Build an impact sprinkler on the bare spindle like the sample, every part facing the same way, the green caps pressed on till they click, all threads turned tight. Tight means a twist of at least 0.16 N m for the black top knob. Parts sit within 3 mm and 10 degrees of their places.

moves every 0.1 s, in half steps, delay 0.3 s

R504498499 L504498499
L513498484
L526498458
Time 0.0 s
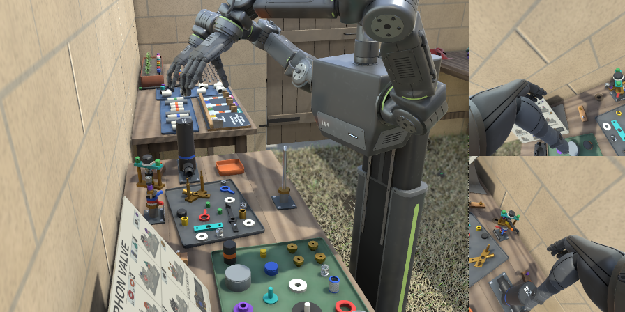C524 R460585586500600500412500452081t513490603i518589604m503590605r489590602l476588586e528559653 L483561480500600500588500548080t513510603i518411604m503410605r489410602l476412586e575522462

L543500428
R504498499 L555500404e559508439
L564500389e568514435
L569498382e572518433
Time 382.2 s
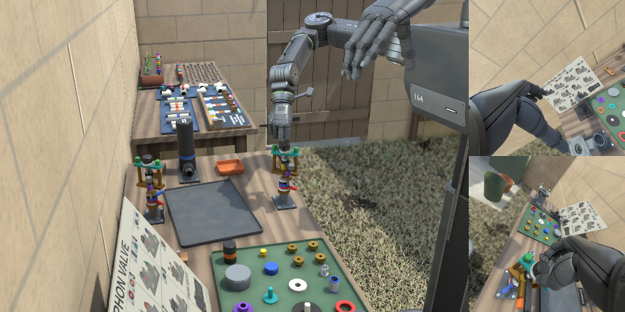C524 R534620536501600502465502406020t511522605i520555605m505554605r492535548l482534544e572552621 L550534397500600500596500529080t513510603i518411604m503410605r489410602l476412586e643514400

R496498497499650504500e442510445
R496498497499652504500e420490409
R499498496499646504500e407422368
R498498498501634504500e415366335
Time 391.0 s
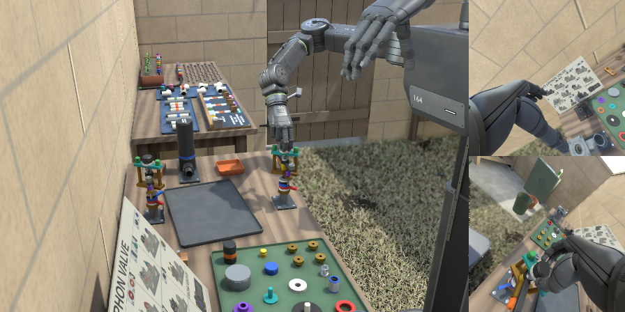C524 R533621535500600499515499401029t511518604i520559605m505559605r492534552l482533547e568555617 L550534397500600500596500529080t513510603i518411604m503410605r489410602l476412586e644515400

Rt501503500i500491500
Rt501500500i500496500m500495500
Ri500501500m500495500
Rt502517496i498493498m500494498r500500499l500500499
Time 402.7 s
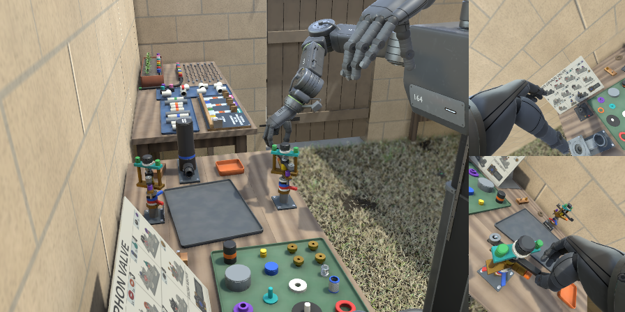C524 R530626549500600500404500472024t512521605i520558605m505557605r492534555l482533550e576558624 L550535397500600500596500529080t513510603i518411604m503410605r489410602l476412586e644514400

R504516503
R510510504
R515504505500502500500
R515500505500506500500
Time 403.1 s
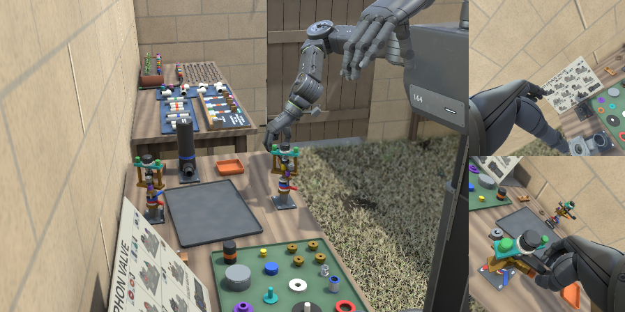C524 R530630549500600500404500472024t512521605i520558605m505557605r492534555l482533550e575559623 L550535397500600500596500529080t513510603i518411604m503410605r489410602l476412586e644514400

R513498504500510500500
R510498502500512500500
R508500501500512500500
R508500499500512500500
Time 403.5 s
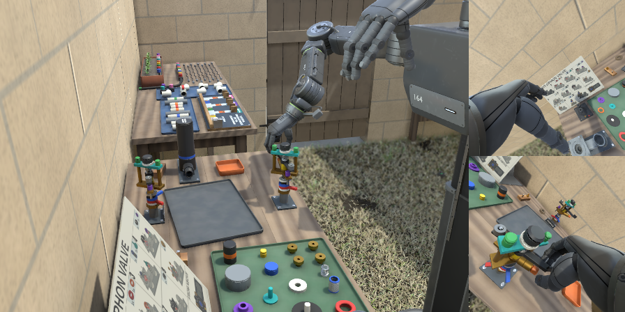C524 R532631550500600500404500473024t512521605i520558605m505557605r492534555l482533550e575560624 L550535397500600500596500529080t513510603i518411604m503410605r489410602l476412586e644514400

R506498501500512500500
R500498500
R492498499500506500500
hold
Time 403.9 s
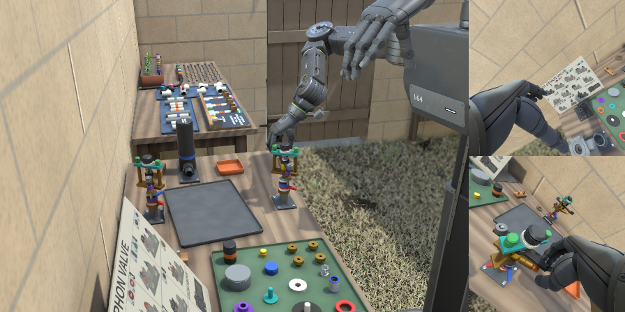C524 R533632550500600500402500480024t512521605i520558605m505557605r492534555l482533550e575560623 L550535397500600500596500529080t513510603i518411604m503410605r489410602l476412586e644514400

R494500499
hold
hold
hold
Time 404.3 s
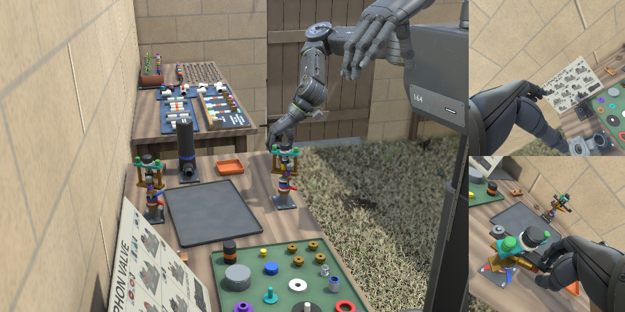C524 R532631549500600500401500484024t512521605i520558605m505557605r492534555l482533550e573560622 L550535397500600500596500529080t513510603i518411604m503410605r489410602l476412586e644514400

hold
R502496500
R502488500
R502476500
R502458500e505484507
R502440500e510478510
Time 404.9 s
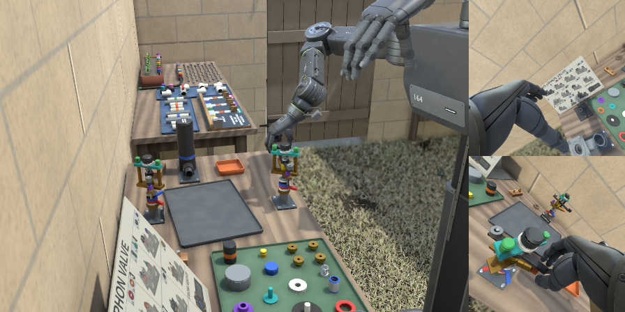C524 R532631549500600500401500484024t512521605i520558605m505557605r492534555l482533550e573560622 L550534397500600500596500529080t513510603i518411604m503410605r489410602l476412586e644514400

R504420501e516474511
R504404501e518472513
R502400500e515472509
R502402500
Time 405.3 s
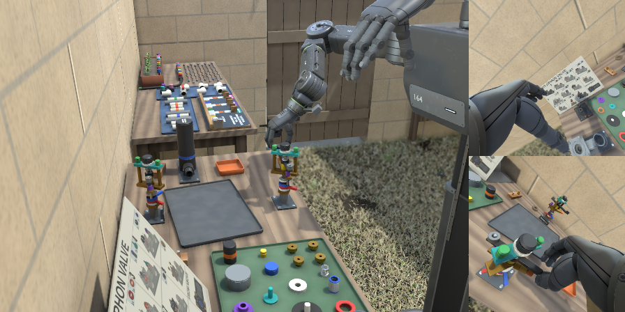C524 R531626549500600500401500484024t512521605i520558605m505557605r492534555l482533550e575558623 L550535397500600500596500529080t513510603i518411604m503410605r489410602l476412586e644514400

R502414500
R502428500
R502452500
hold
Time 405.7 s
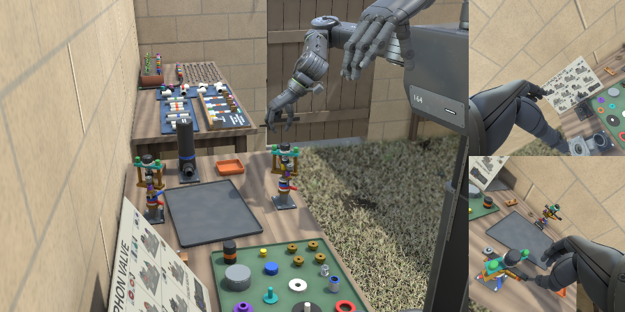C524 R532609549500600500401500484024t512521605i520558605m505557605r492534555l482533550e578553625 L550535397500600500596500529080t513510603i518411604m503410605r489410602l476412586e643515400

hold
hold
hold
hold
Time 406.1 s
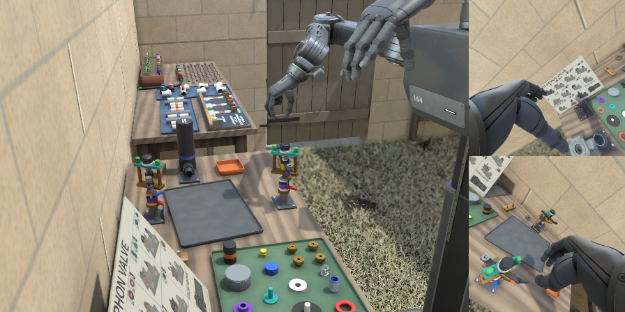C524 R532601549500600500401500484024t512521605i520558605m505557605r492534555l482533550e579552626 L550535397500600500596500529080t513510603i518411604m503410605r489410602l476412586e643515400

hold
hold
hold
hold
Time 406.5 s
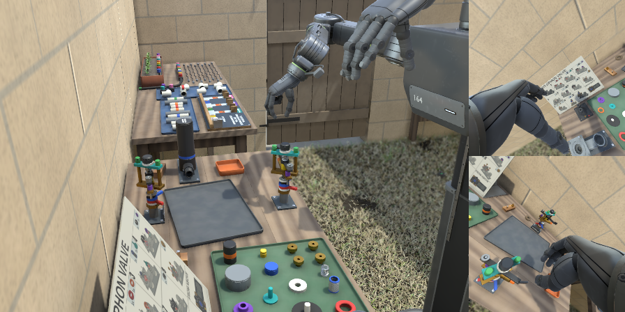C524 R532601549500600500401500484024t512521605i520558605m505557605r492534555l482533550e579552626 L550535397500600500596500529080t513510603i518411604m503410605r489410602l476412586e643515400

hold
hold
hold
hold
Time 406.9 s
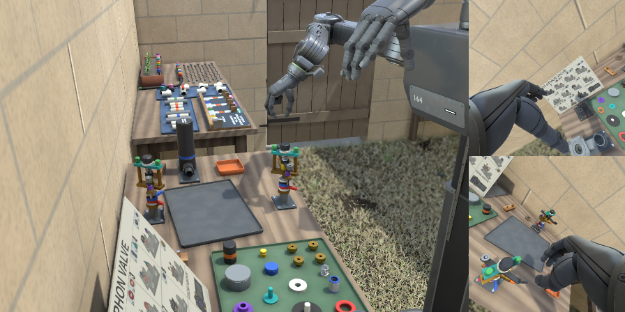C524 R532601549500600500401500484024t512521605i520558605m505557605r492534555l482533550e578552626 L550535397500600500596500529080t513510603i518411604m503410605r489410602l476412586e643515400

done
